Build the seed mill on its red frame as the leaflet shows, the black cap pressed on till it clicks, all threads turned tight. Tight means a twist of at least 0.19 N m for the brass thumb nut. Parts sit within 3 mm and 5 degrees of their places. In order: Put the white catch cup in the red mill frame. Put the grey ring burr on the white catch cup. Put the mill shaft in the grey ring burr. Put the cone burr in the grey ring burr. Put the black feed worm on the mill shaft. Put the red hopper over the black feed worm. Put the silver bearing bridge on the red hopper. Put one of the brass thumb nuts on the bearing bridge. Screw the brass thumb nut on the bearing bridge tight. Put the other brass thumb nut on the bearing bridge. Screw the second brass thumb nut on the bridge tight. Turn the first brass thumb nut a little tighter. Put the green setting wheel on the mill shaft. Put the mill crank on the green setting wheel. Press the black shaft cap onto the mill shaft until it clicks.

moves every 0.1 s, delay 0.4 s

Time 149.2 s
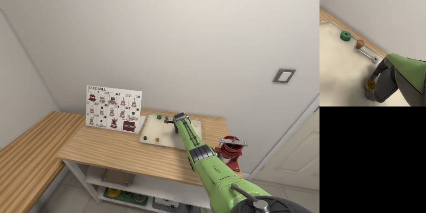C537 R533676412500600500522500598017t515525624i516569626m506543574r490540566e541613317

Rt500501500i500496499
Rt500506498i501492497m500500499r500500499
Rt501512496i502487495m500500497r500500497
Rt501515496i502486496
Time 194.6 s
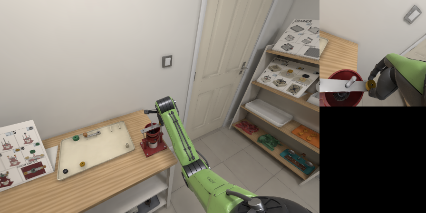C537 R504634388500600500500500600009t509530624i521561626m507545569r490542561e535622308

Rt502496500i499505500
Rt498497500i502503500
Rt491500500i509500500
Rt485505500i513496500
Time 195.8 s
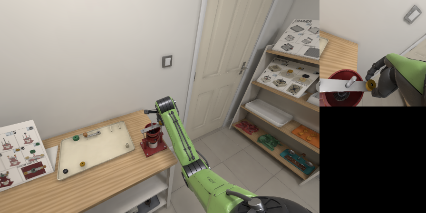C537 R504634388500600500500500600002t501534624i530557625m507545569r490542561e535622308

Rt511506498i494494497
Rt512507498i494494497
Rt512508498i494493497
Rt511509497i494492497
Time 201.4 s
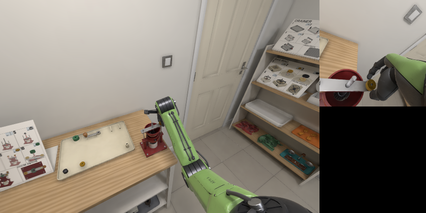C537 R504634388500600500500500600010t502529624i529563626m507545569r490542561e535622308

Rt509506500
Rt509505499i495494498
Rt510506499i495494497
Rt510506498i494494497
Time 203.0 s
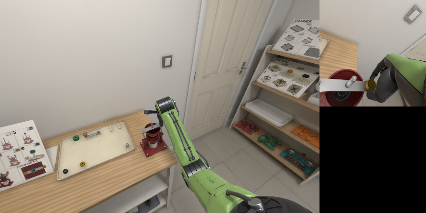C537 R504634388500600500500500600015t512525624i519566625m507545569r490542561e535622308

Rt505509500i497491499
Rt508510499i494490497
Rt509506500i495493498
hold
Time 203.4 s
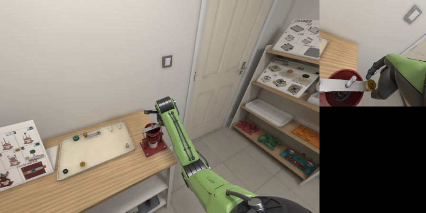C537 R504634388500600500500500600007t500531624i531560625m507545569r490542561e535622308

hold
Rt508506499
Ri496493497
Rt508506499
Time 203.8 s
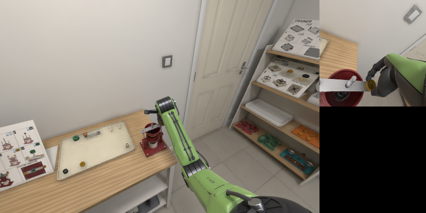C537 R504634388500600500500500600002t502534624i528557626m507545569r490542561e535622308

Rt508506499
Ri496493497
Rt508507499
Rt506508498i497492497
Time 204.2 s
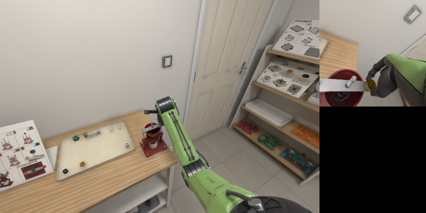C537 R504634388500600500500500600003t503533624i527558626m507545569r490542561e535622308

Rt502504499i500496498
Rt499499500i503502500
Rt498497500i503504500
Rt501495500i500505500
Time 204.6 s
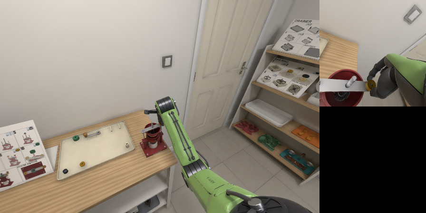C537 R504634388500600500500500600005t504532624i525559626m507545569r490542561e535622308

Rt506494500i495505500
Rt510495500i490504500
Rt511497500i490503500
Rt499501500i500501500m500500501
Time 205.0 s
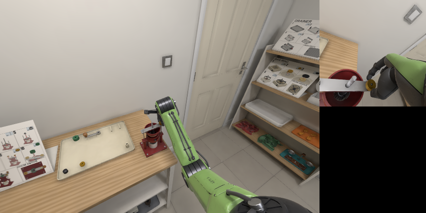C537 R504634388500600500500500600008t503530624i528562626m507545569r490542561e535622308

Rt502500500i497502500m500499504r500499503
Rt502500500i497501500m500499505r500499504
Rt505497500i496504500r500499504
Rt502497500i498503500r500499502
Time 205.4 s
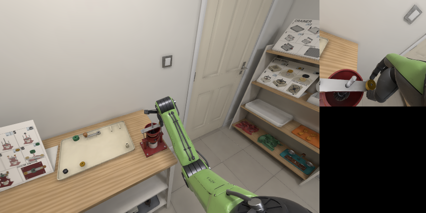C537 R504634388500600500500500600016t513525624i518567625m507545569r490542561e535622308

hold
hold
R500499499
R500491499
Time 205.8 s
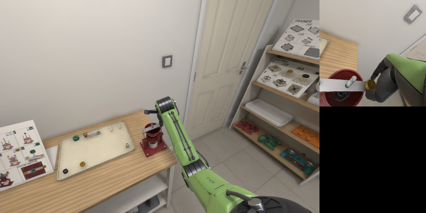C537 R504634388500600500500500600018t515524624i516569626m507544574r490541565e535622308

R500482500
R500471500500501500500
R499464500
R499457500
R498453501
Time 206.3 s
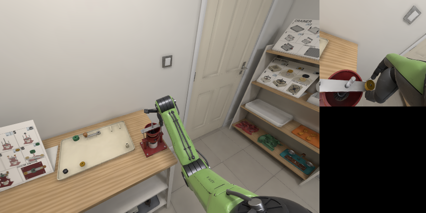C537 R504631388500600500500500600020t515523624i515571626m507544574r490540566e535622308

R487470505499495500500
R473495509499489499500
R465518510499487499500
R463531509499487499500
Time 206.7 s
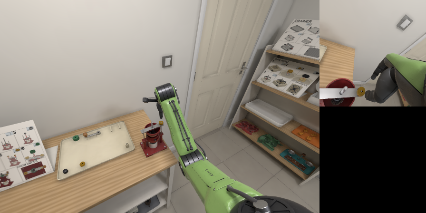C537 R503615388500600500501500600020t515523624i515571626m507544574r490540566e532616315

R463538505499487500500
R463539502500487500500
R463539499501488500500
R463539496501488501500
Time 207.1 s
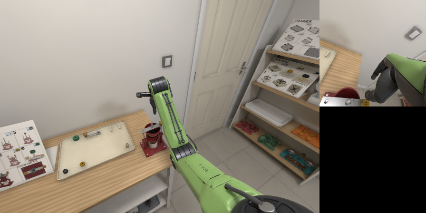C537 R492615392501600498486502599020t515523624i515571626m507544574r490540566e524611318

R463540493500488501500
R463539491500489501500
R464537488501489501500
R465535486501489501500
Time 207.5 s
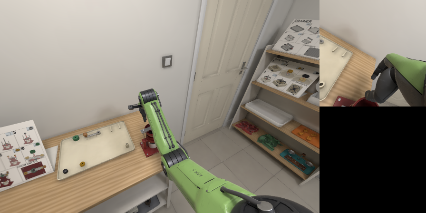C537 R476631392502600498467503594020t515523624i515571626m507544574r490540566e516614313

R467532485501491501500
R470528485501492502500
R475524486501493501500
R480520488501494501500
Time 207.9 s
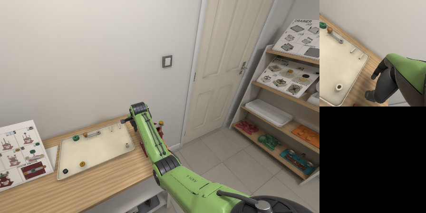C537 R461648388502600499452502587020t515523624i515571626m507544574r490540566e509616308

R488512492
R495504496
R499500499500500500500
hold
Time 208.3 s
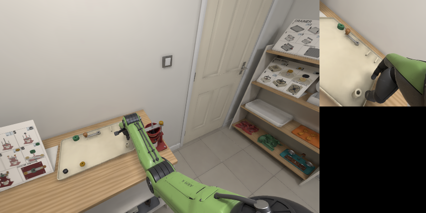C537 R449659383500600500441500581020t515523624i515571626m507544574r490540566e503618303

hold
B500500507
B500500522
R499499500 B500500540
R498500500 B500500555
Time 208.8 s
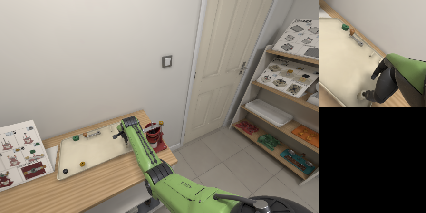C537 R447661381500600500440500580020t515523624i515571626m507544574r490540566e502618301

R498500499500499500500 B500500564
R499500499 B500500568
R500500500 B500500566
R500500500500500500500 B500500559
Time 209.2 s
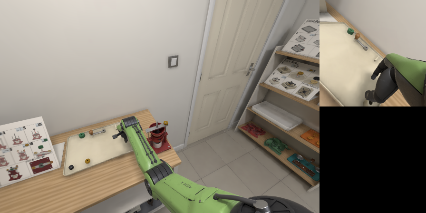C537 R447661381500600500440500580020t515523624i515571626m507544574r490540566e501618301

B500500549
R501500500 B500500535
B500500517
R502500500
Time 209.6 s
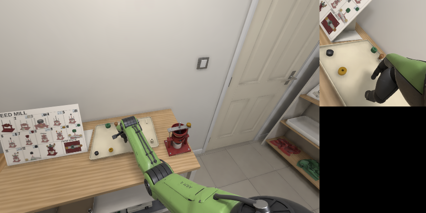C537 R447661381500600500439500580020t515523624i515571626m507544574r490540566e502618301

R502500500
hold
hold
hold
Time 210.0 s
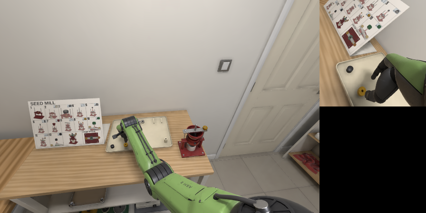C537 R447661381500600500439500580020t515523624i515571626m507544574r490540566e502618302

R500507500500500500500t500502500i500498500
R501513500t501506499i501493499m500500498r500500499
R501515500500501500500t500503500i500497500m499500500r500500501
R500512500t500500501i500501500
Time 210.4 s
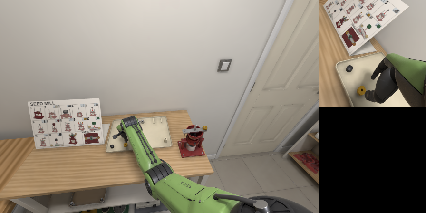C537 R447661381500600500440500580020t515523624i515571626m507544574r490540566e502618301

R500507500i499503500m500500501r500500501
Rt500498500
hold
hold
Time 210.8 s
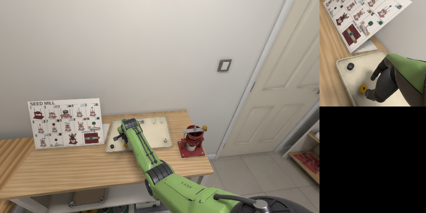C537 R447666381500600500440500580014t515526624i516566625m506544573r490540565e502619301

hold
hold
R499500500
hold
R499499500
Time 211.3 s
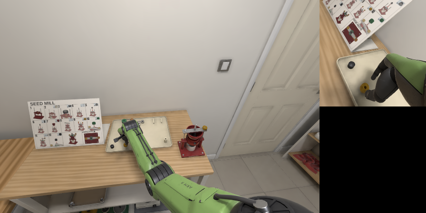C537 R447668381500600500440500580018t515524624i515569625m506544574r490540567e502619301

R499499500
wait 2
R500507500
R499515499
R499517499
R499515500
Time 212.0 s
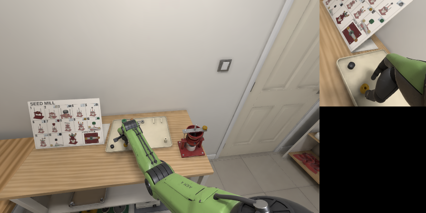C537 R447667381500600500440500580018t515524624i515569625m506544574r490540567e502618302

R500512500
R500509500500501500500
R500505500
hold
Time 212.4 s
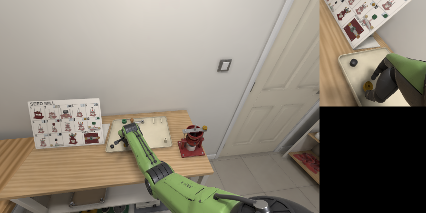C537 R447673381500600500440500580018t515524624i515569625m506544574r490540567e502618302

hold
hold
Rt500505500i500496500
hold
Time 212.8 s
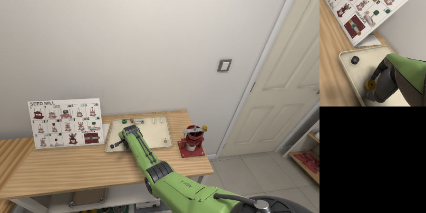C537 R447676381500600500441500581018t515524624i515569625m506544574r490540567e502618302

Ri500496500
Rt500504500i500496500
Rt500499500i500496500
Rt500501500i500498500
Rt500507498i501494498m500500499r500500498
Rt501513496i502489496m500500497r500500497
R500495499500500500500t501515496i502488496r500500497
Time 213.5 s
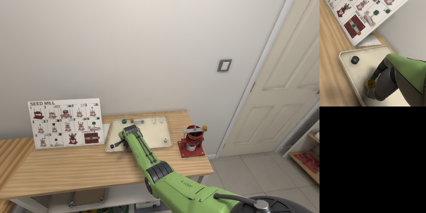C537 R447676381500600500441500581011t515528624i515565626m506544574r490540567e502618302

R500486500i502487496m500500497r500500497
R502478501m500500497r500500497
R505471502500501500500m500500497r500500497
R511466504500503500500m500500497r500500497
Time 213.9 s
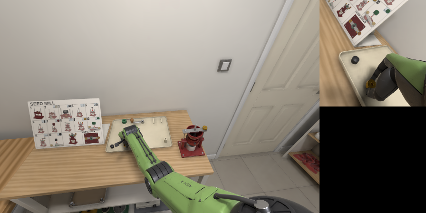C537 R447676381500600500441500581010t515529624i516563625m507544572r490540564e502618302

R518461507500505500500
R525459507499506499500t502513496m500500497r500501497
R529459505499507499500
R530460501500508500500
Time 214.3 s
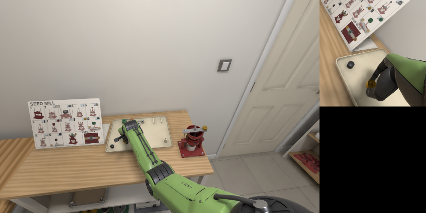C537 R448666382500600500442500581009t515530624i516563625m507544569r490540561e503619301

R531461498500508500500m500500497r500501498
R530461495499508500500
R530463493499508500500
R529466490500507500500
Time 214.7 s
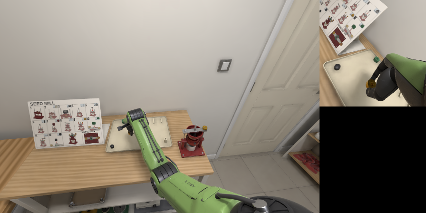C537 R459648384500600500449500586009t515530624i516563625m507544566r490541558e507620303

R527470488500507499500
R523474488499506499500
R519478489500505500500
R513485492500504500500
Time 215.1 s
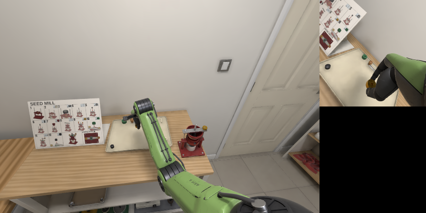C537 R472632381499600500460500592009t515530624i516563625m507544563r490542556e513621305

R507494496
hold
hold
R499499500
